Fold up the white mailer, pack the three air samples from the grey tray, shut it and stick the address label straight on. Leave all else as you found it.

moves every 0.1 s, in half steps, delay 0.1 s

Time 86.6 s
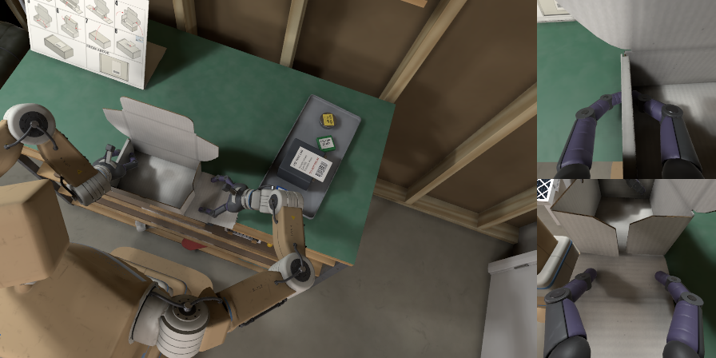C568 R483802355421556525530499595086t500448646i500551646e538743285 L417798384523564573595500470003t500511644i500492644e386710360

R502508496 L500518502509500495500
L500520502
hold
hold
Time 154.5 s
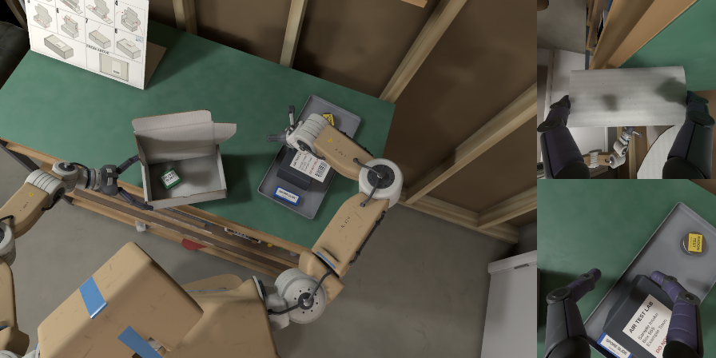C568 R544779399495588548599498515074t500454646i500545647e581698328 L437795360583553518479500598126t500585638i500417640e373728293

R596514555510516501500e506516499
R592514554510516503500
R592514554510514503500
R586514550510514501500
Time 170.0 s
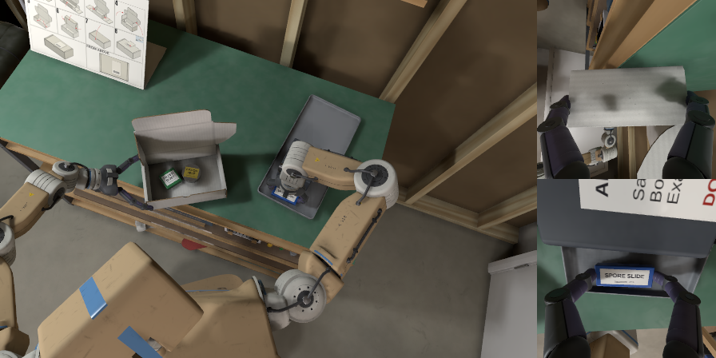C568 R544800357504600508592500460079t500450646i500545646e581702329 L437795360583553518479500598126t500585638i500417640e373728293

hold
R499484496
R497458496
R488438496500498500500
R472430498500494500500
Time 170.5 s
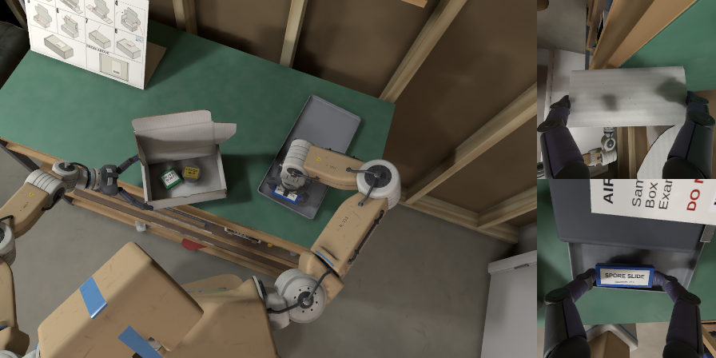C568 R543795357504600508592500460078t500450646i500545646e582700328 L437795360583553518479500598126t500585638i500417640e373728293

R446436499500486500500
R417448499498480500500
R401458499498476500500
R397464499500474500500
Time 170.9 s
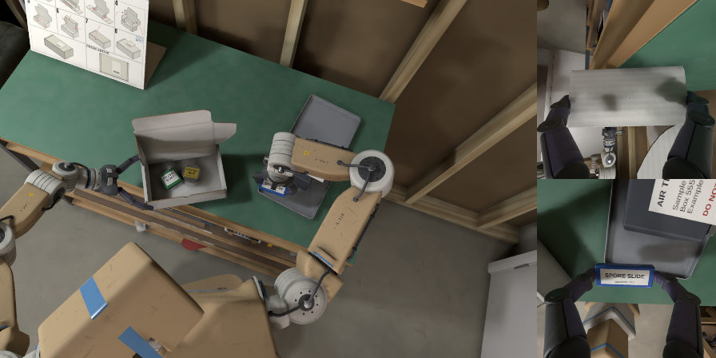C568 R530783357502600508596500471078t500450646i500545646e575693331 L437795360583553518479500598126t500585638i500417640e373728293

R393468498500472500500e404460528
R393474500500472500500e398464523
R393480500500472500500e403478518
R391488500500472502500
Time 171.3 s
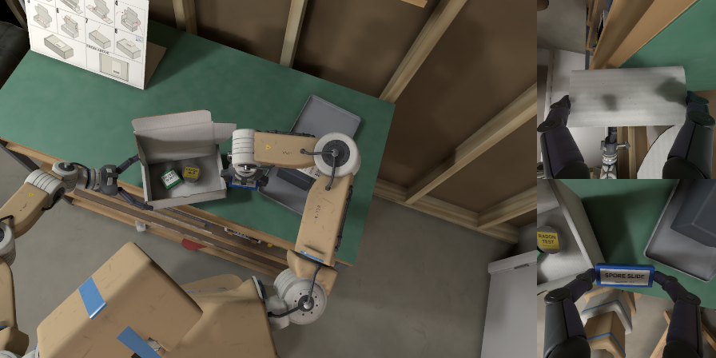C568 R510777358502600509599499489078t500450646i500545646e555686337 L437795360583553518479500598126t500585638i500417640e373728293

R391494500500472502500
R393500500500472500500
R397502499502474500500
R409502498502478502500
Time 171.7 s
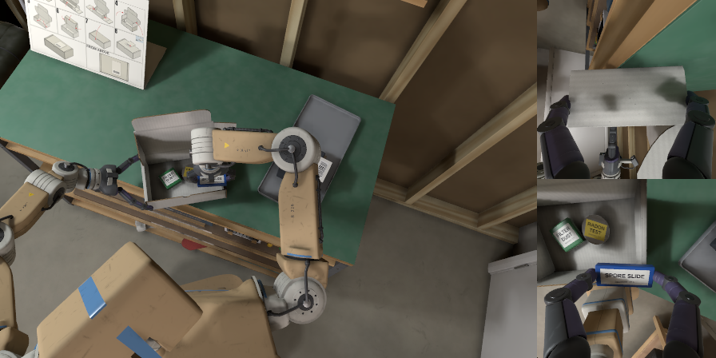C568 R483777358500600508599499513078t500450646i500545646e534685339 L437795360583553518479500598126t500585638i500417640e373728293

R436502500502484502500
R472500500502492502500
R496498498
hold
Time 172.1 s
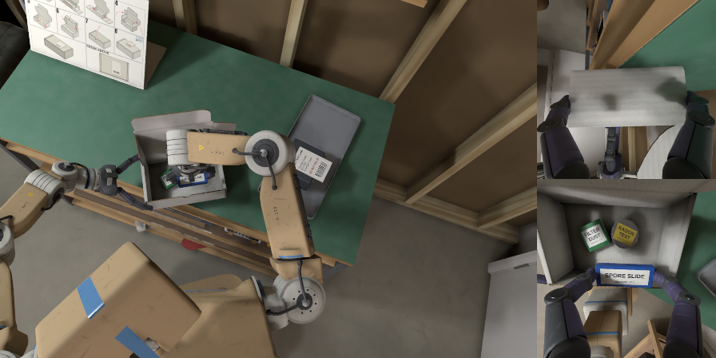C568 R472777358498600509598500522078t500450646i500545646e521687338 L436795360583553518479500598126t500585638i500417640e373728293

hold
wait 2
R504498499
R506498499
hold
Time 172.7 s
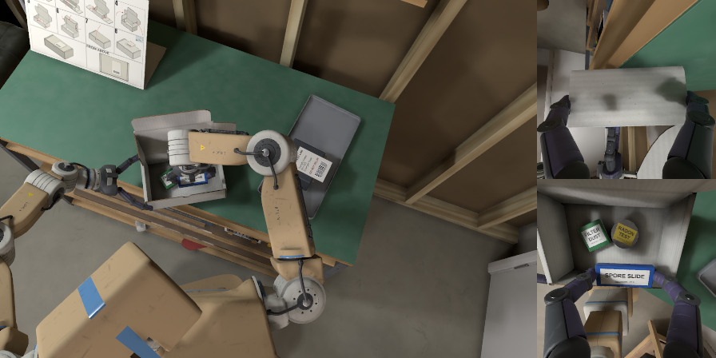C568 R472777358498600509598500522078t500450646i500545646e522687338 L436795360583553518479500598126t500585638i500417640e373728293

hold
hold
R500524498
R502552498
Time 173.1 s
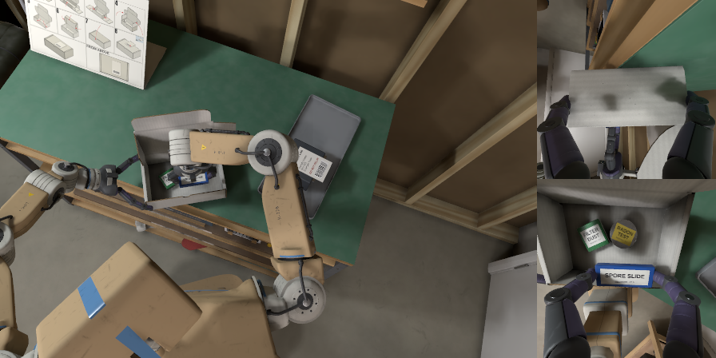C568 R473778359498600509598500522078t500450646i500545646e522687338 L436795360583553518479500598126t500585638i500417640e373728293

R502566500
R502564500
R502560498
R502554496
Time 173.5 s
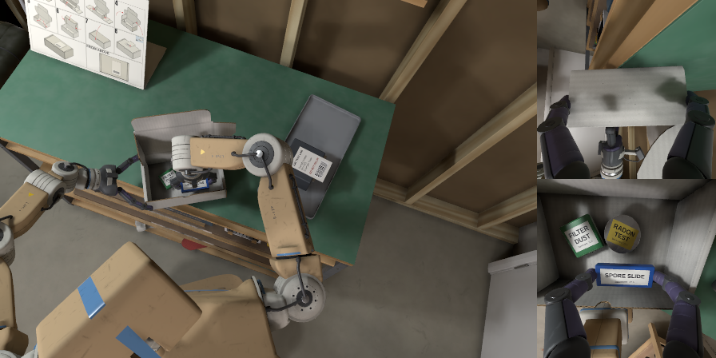C568 R473792359498600508598500522078t500450646i500545646e520695340 L436795360583553518479500598126t500585638i500417640e373728293

R502540496
R501524496
hold
R502500498
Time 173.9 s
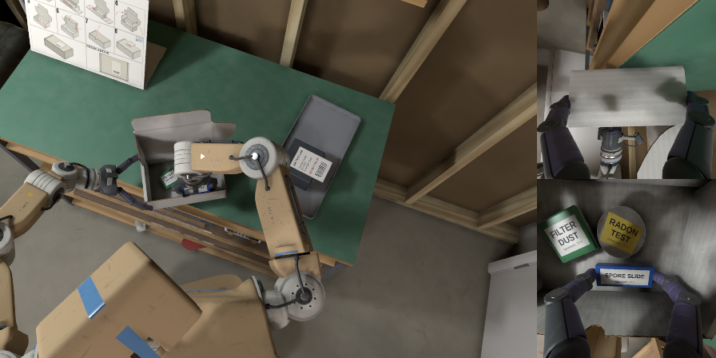C568 R473800359498600509598500522078t500450646i500545646e519701340 L436795360583553518479500598126t500585638i500417640e373728293

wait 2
Rt500520499i500472496
Rt500507500i500490500
Rt500499500i500501500
Rt500497500i500503500
Rt500496500i500504500
hold
Rt500499500i500503500
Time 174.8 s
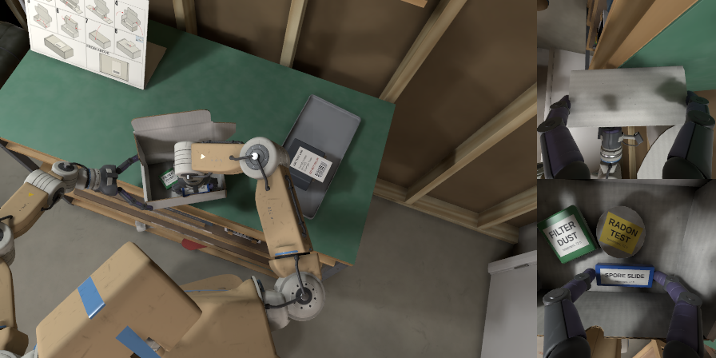C568 R473800359498600509598500522087t500446646i500549647e519702341 L436795360583553518479500598126t500585638i500417640e373728293

Rt500502500
R500494498
R500476498t500502500
R502456498
R502436496
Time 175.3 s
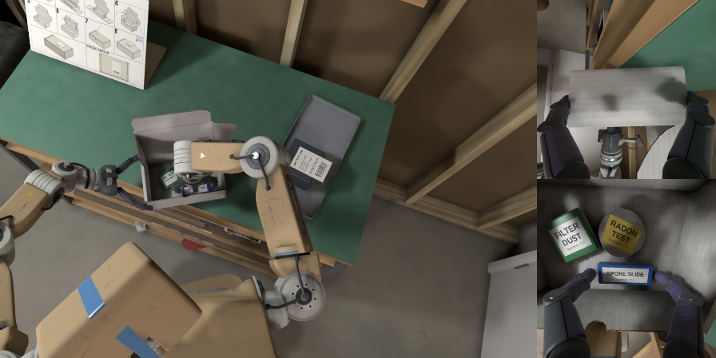C568 R473797359498600509598500522087t500447646i500551647e519700340 L436795360583553518479500598126t500585638i500417640e373728293

R501420496
R500412498
R500418498
R502450496e495468489
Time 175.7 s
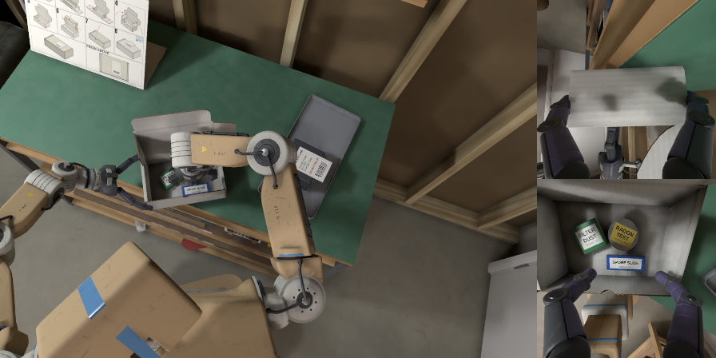C568 R473780359498600509598500522087t500447646i500551647e522690339 L436795360583553518479500598126t500585638i500417640e373728293

R502484496
hold
hold
R521472495476520515500t500512500i500488500
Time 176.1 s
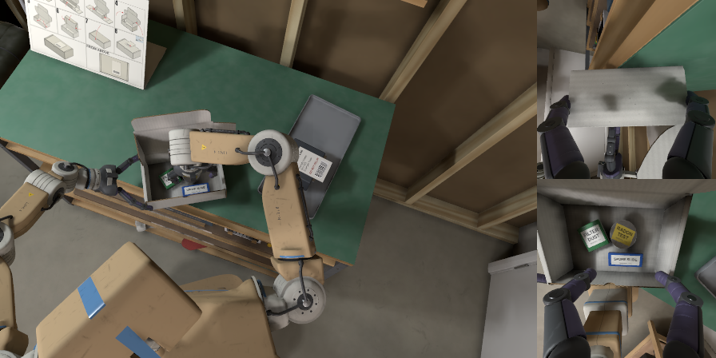C568 R473777359498600509598500522087t500447646i500551647e522686338 L436795360583553518479500598126t500585638i500417640e373728293

R539448491452542530500
R551438497441552539500t500510500i500488500
R550440502439552538500t500505500i500488500
R545442514439554538500t500503500i500488500
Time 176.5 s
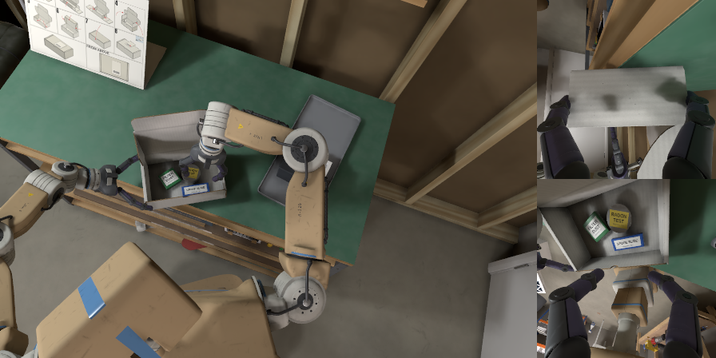C568 R480767357475595480597523489063t500460646i500539647e539687340 L436795360583554518479500598126t500585638i500417640e373728293

R541442527436556540500t500511500i500488500
R540446537436554540500t500512500i500488500
R537448541436554540500t500512500i500495500
R535448541438554540500t500510500i500495500
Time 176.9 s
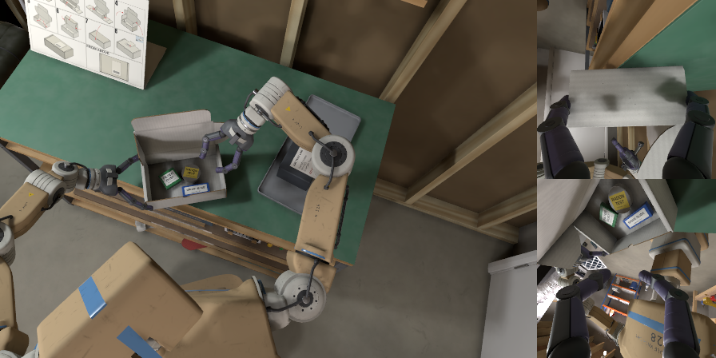C568 R487756363443572460578532446040t500469646i500526647e555695340 L437795360583553518479500598126t500585638i500417640e373728293

R537448541436556540500t500505500i500496500
R533448541438554540500t500501500i500498500
R529450544441552539500t500505498i500491497e548576484
R515458558458536527500t500501500i500499500e506536497
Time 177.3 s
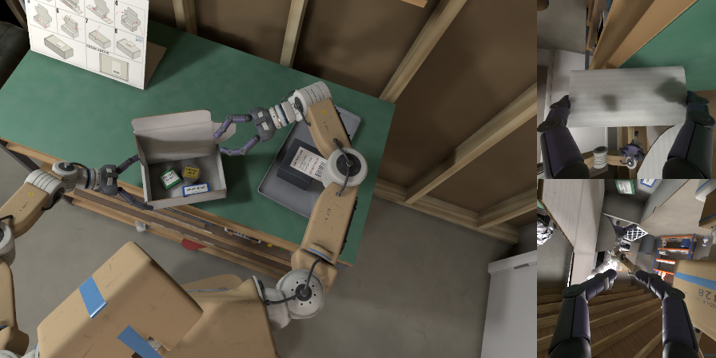C568 R494742374409528468536512408027t500477646i500521647e565708338 L437795360583554518479500598126t500585638i500417640e373728293

R498466574476522517500t500505499i500493498e449498520
R482474578t500508498i500488496e409486533
R479480566498504502500t500499501i500503501e398500527
R487486535
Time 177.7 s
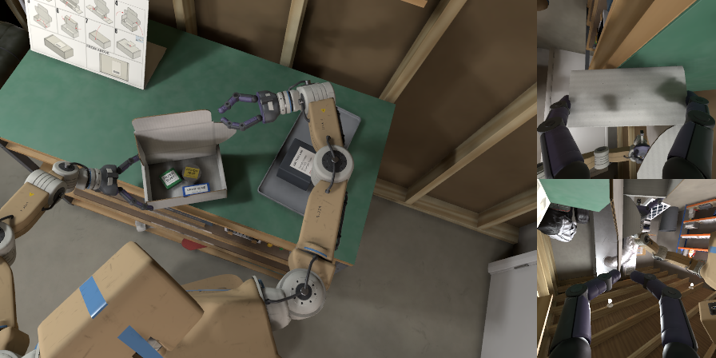C568 R493736390404514477523500403009t500485644i500511644e558710341 L437795360583553518479500598126t500585638i500417640e373728293

hold
hold
hold
R499496494500500500500
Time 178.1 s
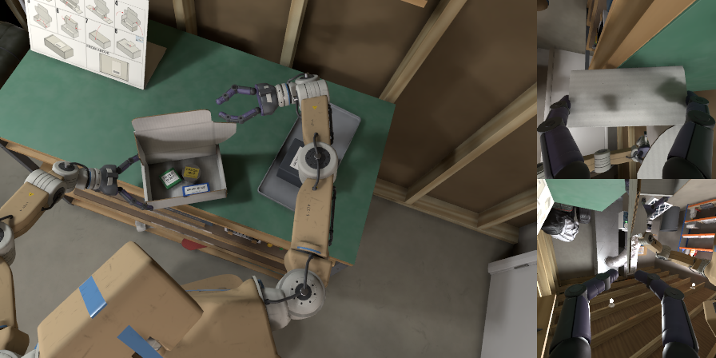C568 R492735394403514478522500402023t500479646i500520647e550711342 L437795360583554518479500598126t500585638i500417640e373728293

hold
R485496490t500505500i500495500
R464496483
R448496479t500506500i500495500
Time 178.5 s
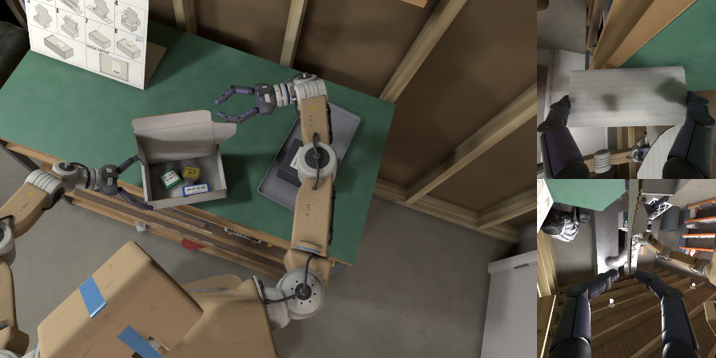C568 R490735393403514478522500402019t500482646i500518647e550711342 L437795360583554518479500598126t500585638i500417640e373728293

R444496479t500505500i500495500
R456498482t500505500i500495500
R477498487t500505500i500495500
Rt500505500i500495500
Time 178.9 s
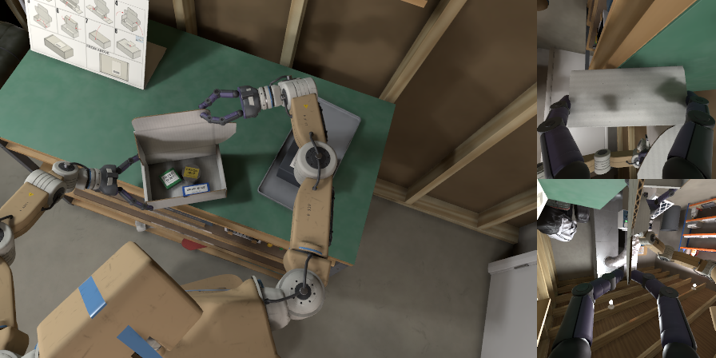C568 R480735390403514478522500403007t500489646i500512647e549711343 L437795360583553518479500598126t500585638i500417640e373728293

Rt500505500i500495500
R499496494t500504500i500494500
Rt500504498i500494497
R500498488516500504500t500509495i500486493e504504499
R501504474543500510500t500515491i500478487e535518492
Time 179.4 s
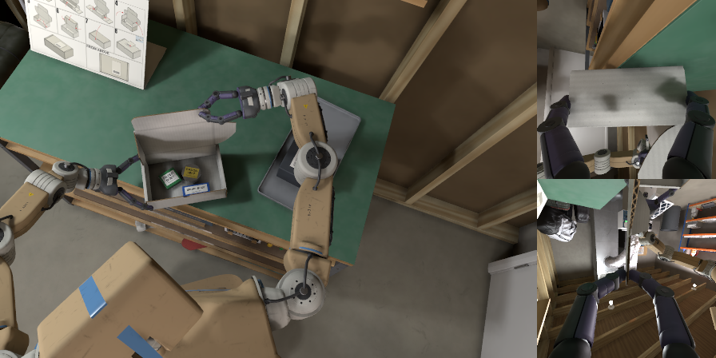C568 R480735390403514478522500402000t500493647i500509648e549711343 L437795360583553518479500598126t500585638i500417640e373728293

R505508462563500514500t500516491i500477487
R507510459573500515500
R509516463575500516500i500478488
R508526467575500516500t500516492
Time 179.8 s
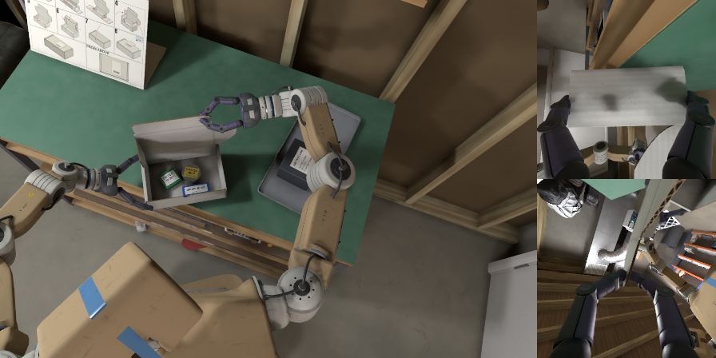C568 R481736385402512483520542411000t500493646i500507646e561719339 L437795360583553518479500598126t500585638i500417640e373728293

R506534471575502516500i500479489
R506540472575502516500i500479488
R503544478575500516500
R502542486573500515500
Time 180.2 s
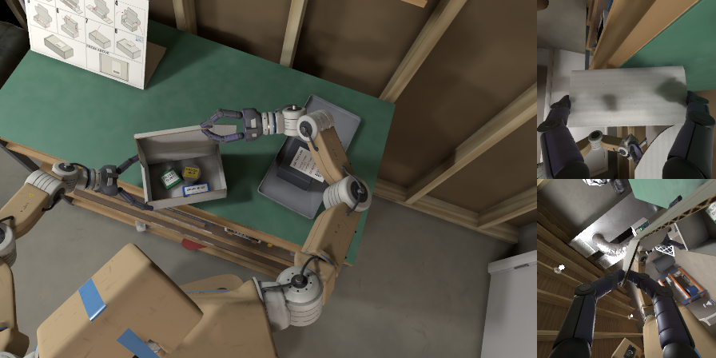C568 R483740379401507490512585448000t500491646i500505645e573731331 L437795360583553518479500598126t500585638i500417640e373729293

R502542488574500518500
R501540490574500518500
R501540496574500518500
R498536504574500518500
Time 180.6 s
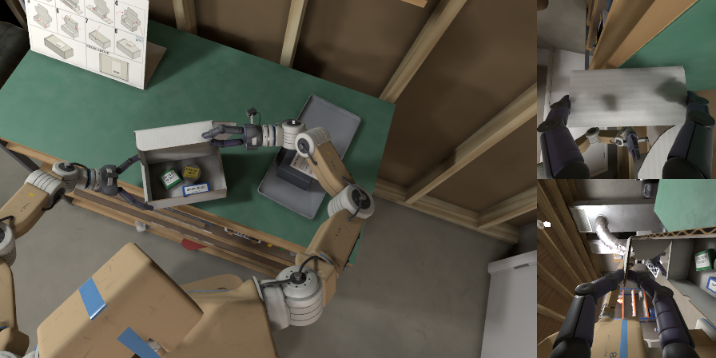C568 R483747377400501491502600494000t500491646i500505645e576736327 L437795360583553518479500598126t500585638i500417640e373728293

R497536510576502518500
R496534512575502516500
R497526508555500511500
R498514502526500505500
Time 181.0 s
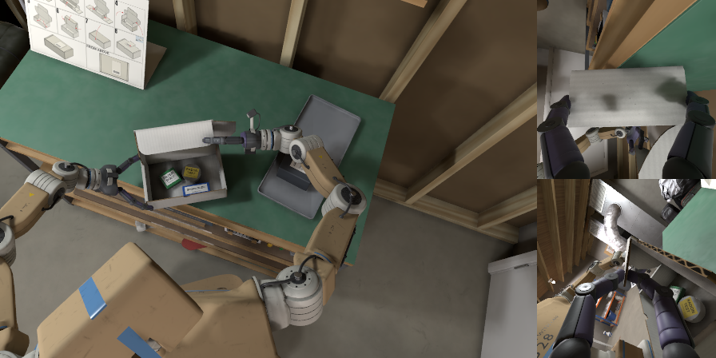C568 R483755379401493490489587548000t500491646i500505645e571738329 L437795360583554518479500598126t500585638i500417640e373728293

hold
R501500496
hold
hold
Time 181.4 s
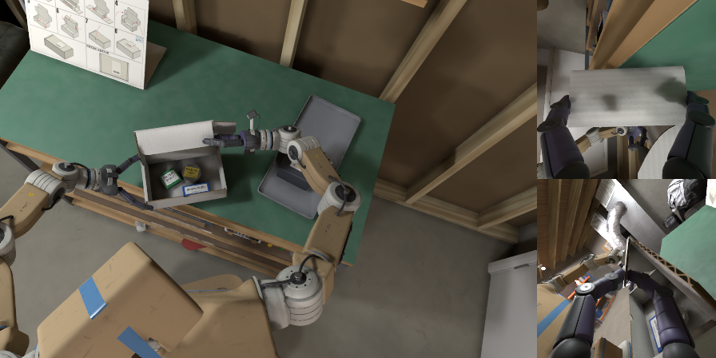C568 R482757380401491489486576563000t500492646i500505646e569739329 L437795360583554518479500598126t500585638i500417640e373728293

Rt500509496i500489494
Rt500499500i500499500
Rt500498500i500502500
Rt500496500i500504500
Rt500492499i500511500
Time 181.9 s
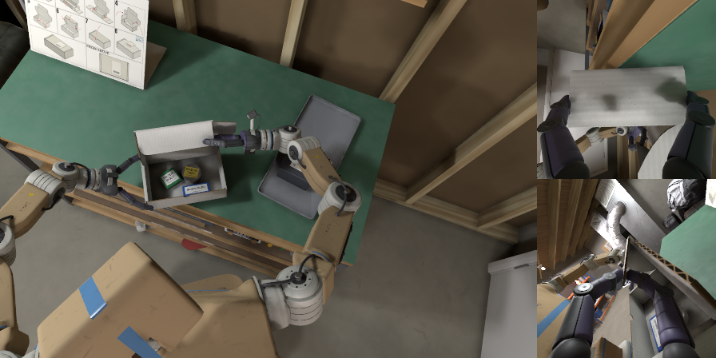C568 R483757380401491489486577563002t500488647i500506646e569739329 L437795360583554518479500598126t500585638i500417640e373728293

Rt500490499i500512501
Rt500492498
Ri500505501
R499498496502500500500i500503500
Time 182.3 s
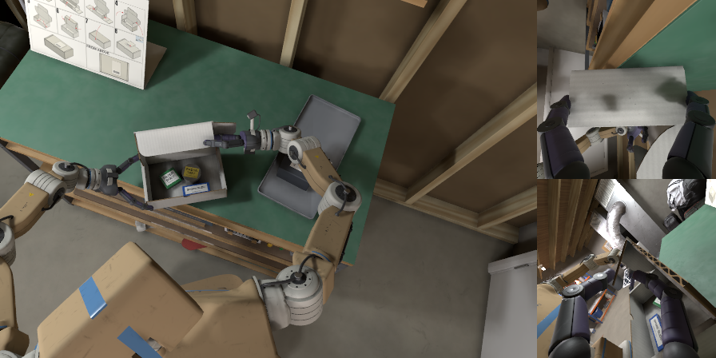C568 R483757380401491489486577562027t500475646i500518646e569739329 L437795360583553518479500598126t500585638i500417640e373728293

Rt500503499
Rt500505499
Rt500506499
Rt500507499
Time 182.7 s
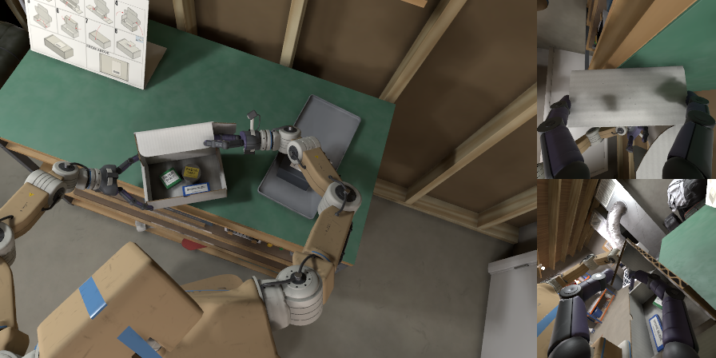C568 R483758380401491489486576563029t500474646i500520646e569739329 L437795360583554518479500598126t500585638i500417640e373728293

hold
Rt500506500
Rt500506500
hold
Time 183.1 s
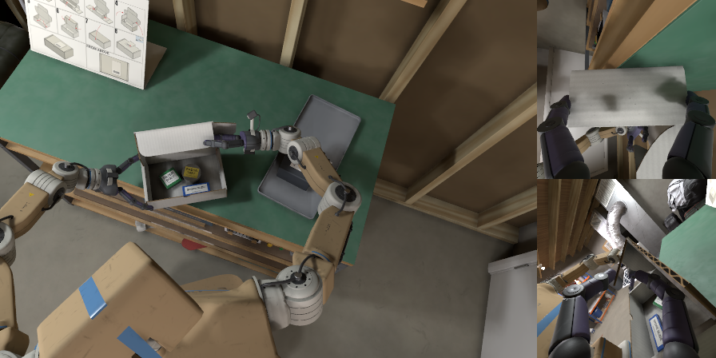C568 R483758380401491489486576563026t500477646i500520646e569739329 L437795360583553518479500598126t500585638i500417640e373728293

Rt500505499
R512492498490500497500
R538486499473500492500
R564486502459504487500e544474486
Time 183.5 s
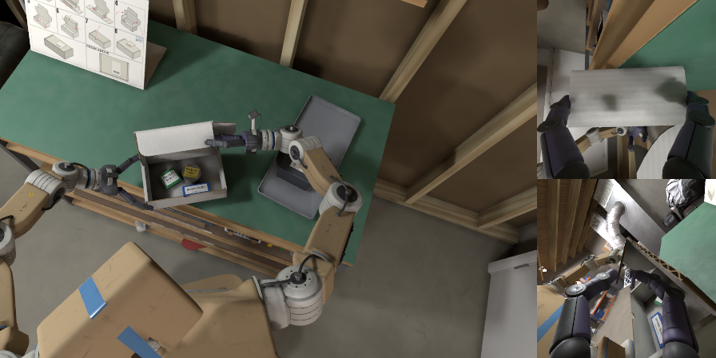C568 R485757380401492489487580559023t500480646i500520646e570738329 L437795360583553518479500598126t500585638i500417640e373728293

R578496506452510478500
R585512513450518465500t500502499
R584530519452526453500t500498500
R575544528456534450500t500497501
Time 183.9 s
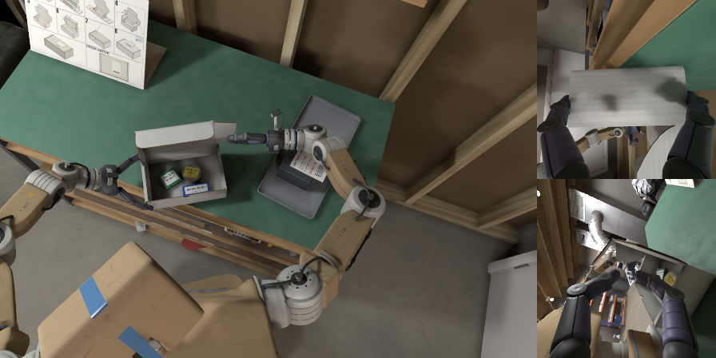C568 R502759383401510500510596527021t500483645i500520646e582731324 L437795360583554518479500598126t500585638i500417640e373728293

R551550539463538459500t500497501
R523548555470538470500
R494538574480532483500
R466522560489522491500
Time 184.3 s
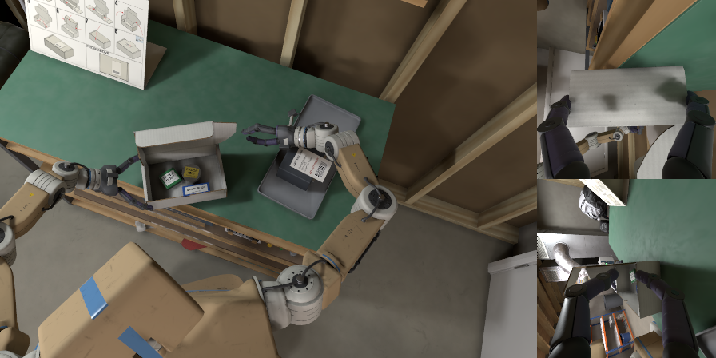C568 R512771394409538519538593495024t500480646i500520646e586725323 L437795360583553518479500598126t500585638i500417640e373728293

R447506519
R452498482
R479494461
R498496455
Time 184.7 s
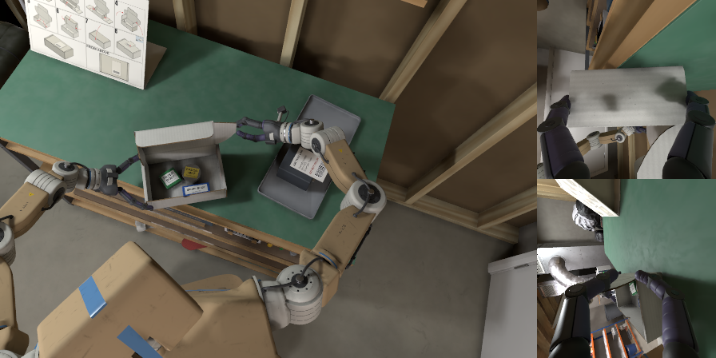C568 R503773397412541524540591489024t500480646i500520646e581727327 L437795360583553518479500598126t500585638i500417640e373728293

R501498458
R499498462
R498498466
R496498469
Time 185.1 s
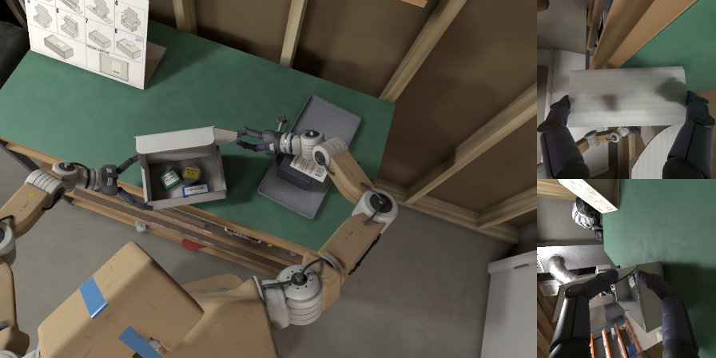C568 R504773390412541524540591489024t500480646i500520646e587727321 L437795360583553517479500598126t500585638i500417640e373728293

R494500471
R492500471t500499500
R492500471
R490500470
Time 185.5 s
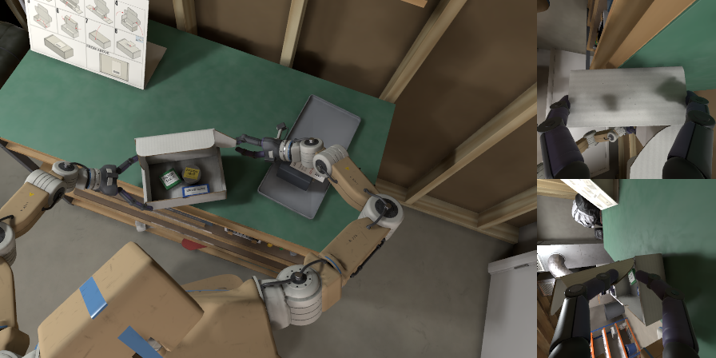C568 R503774384412541524540591489024t500480646i500520646e591727318 L437795360583553517480500598126t500585638i500417640e373728293

R487500472
R484498472
R478498469
R468494470
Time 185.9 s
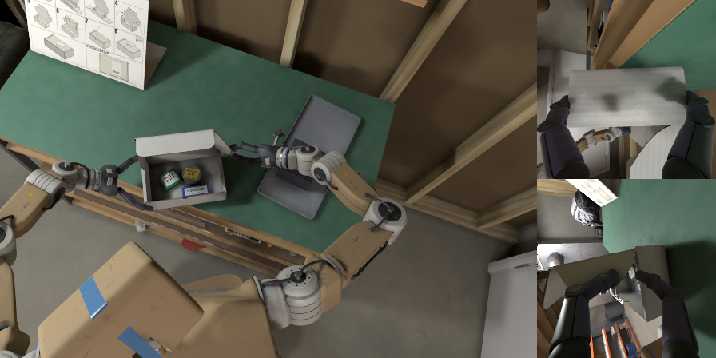C568 R501774379412541524540591489024t500480646i500520646e593727315 L437795360583553517480499598126t500585638i500417640e373728293

R457490470
R448484479
R440480494
R436480510
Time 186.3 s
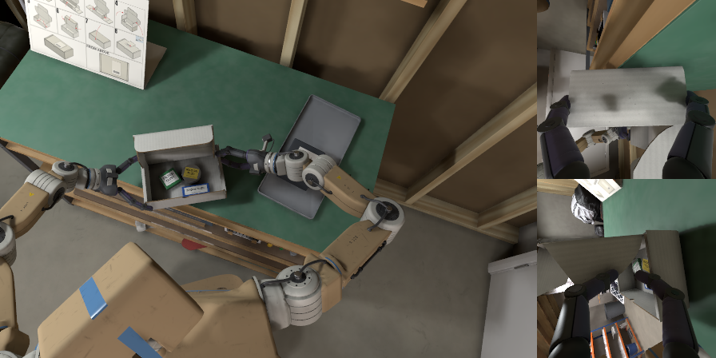C568 R493773374412541524539591489024t500480646i500520646e592728316 L437795360583553517480500598126t500585638i500417640e373728293

R436484524t500498501
R443488533
R451494538
R460496541
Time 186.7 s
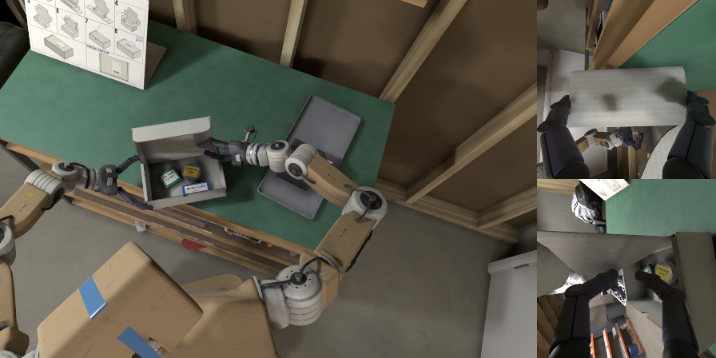C568 R479770380412541523539591489023t500480646i500520646e583731324 L437795360583553518479500598126t500585638i500417640e373728293

R472496543
R484496532t500498500
hold
R496496501
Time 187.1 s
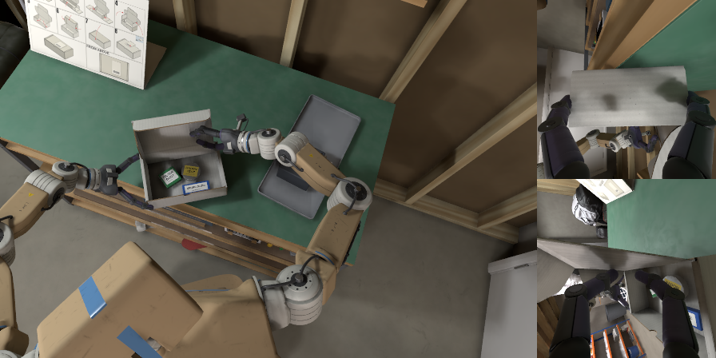C568 R474770388412541523539591489024t500480646i500520646e574732330 L437795360582553519478500598126t500586638i500418640e373728293

hold
Rt500497501
hold
Lt500477509i500532509
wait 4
Rt500497501
Rt500497502
hold
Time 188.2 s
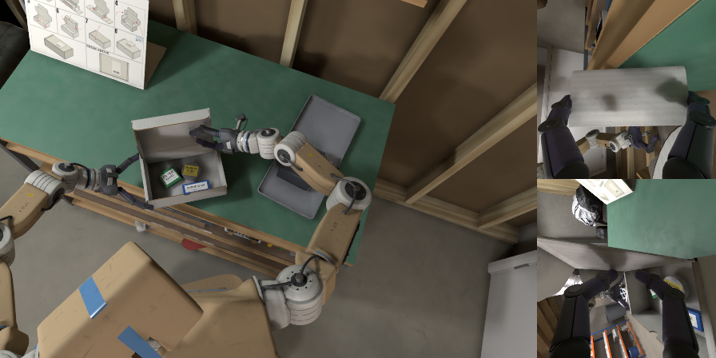C568 R473770388412541524539591489024t500479646i500520646e573732330 L437795360582553519477500597126t500586638i500418640e372728293

hold
Li500531509
hold
Rt500498500
R510498485
R531498460
R550498442
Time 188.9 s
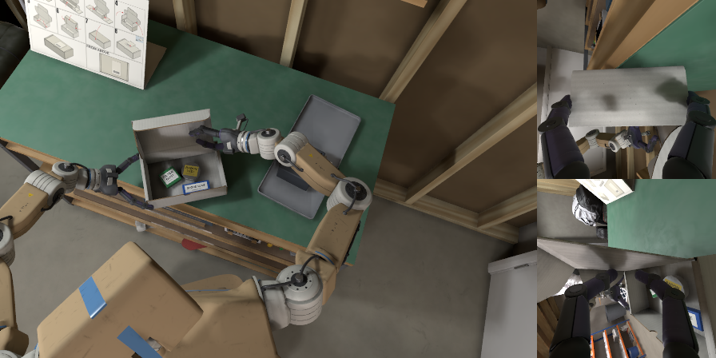C568 R474770387412541524539591490026t500478647i500520646e575732329 L437795360583553519478500597126t500586638i500418640e373728293

R561500431t500501499
R573502447
R590506473
R585500499485504504500t500501500
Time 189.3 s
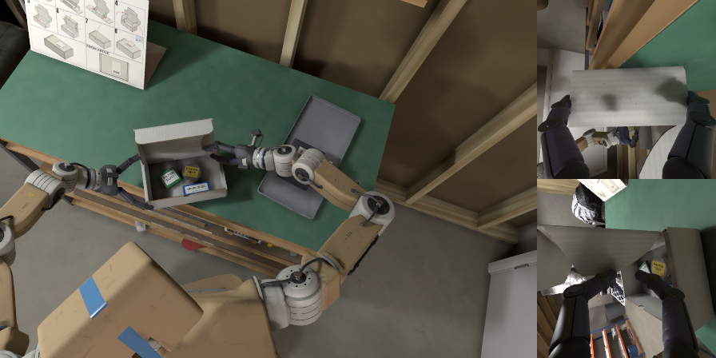C568 R487770376412541524540591489026t500478646i500520646e589730319 L437795360583553518479500598126t500586638i500418640e373728293

R563486514461512507500
R532472520444518509500t500501500
R510464519436522510500
R500460518432524511500 Lt500476509i500530509
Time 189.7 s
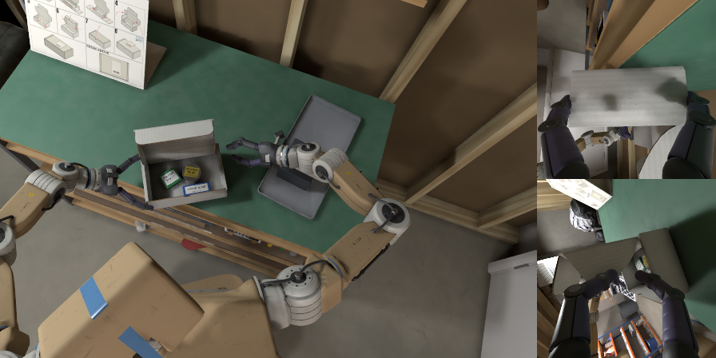C568 R501769378412542521533587465025t500479646i500520646e593725315 L437795360583553518479500598126t500586638i500418640e373728293

R497460520430524511500
R497460520432522509500
R495460520432522509500
R496460518430524511500
